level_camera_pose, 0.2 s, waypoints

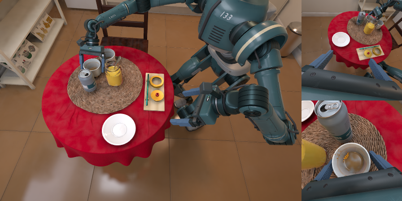R -275 661 599, -7 82 -57, -99 1 15, 103. L 125 459 262, -64 71 30, 42 0 91, 110. Base. Camera 706, 5 85 53, 100 -5 0
R431665400493582443401501515103 L531615315436571530542500591110 B500500500

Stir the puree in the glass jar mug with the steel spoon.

L531615316
